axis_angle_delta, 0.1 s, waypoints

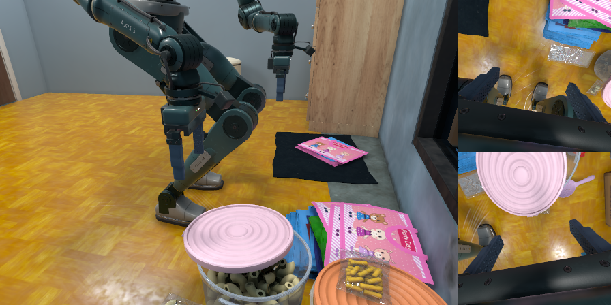R 133 -480 428, 0 0 -100, 0 -100 0, 110. L 288 -11 462, 0 0 -100, 0 -100 0, 110. Camera 336 -1003 690, -20 89 -41, 98 21 -2

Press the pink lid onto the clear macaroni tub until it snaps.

stay
